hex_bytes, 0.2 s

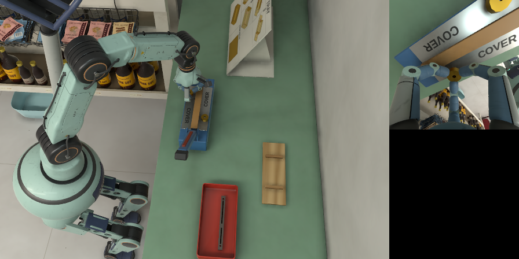R -64 1251 957, 1 100 -2, -92 0 -40, 21, tips 0 -19 132, 16 9 132, -16 9 131. Base. Camera 1334, -3 84 54, 100 4 0

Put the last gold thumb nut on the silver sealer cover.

7FF7FF829800800800F53800800800800800800800800800800800800
